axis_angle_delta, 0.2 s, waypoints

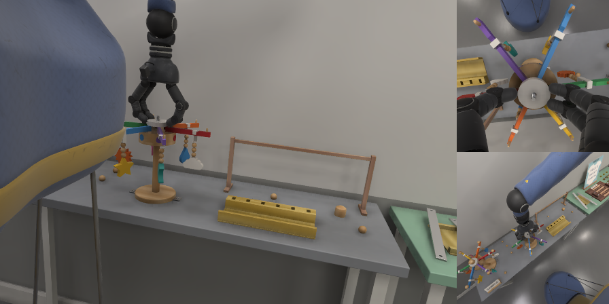R 659 3 223, 0 0 -100, 17 98 0, 53, tips 0 -39 164, 15 37 164, -15 36 163. Base. Camera -210 -390 404, 94 20 -26, 23 -97 9

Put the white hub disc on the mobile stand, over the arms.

position: 0.0 -0.1 0.5; rotation: 0.99 0.15 -0.03 0.3; gripper: 5.5; thumb: 0.0 -0.3 0.1; index: 0.0 0.0 -0.1; middle: 0.0 0.0 0.0
base: 0.0 0.0 0.0
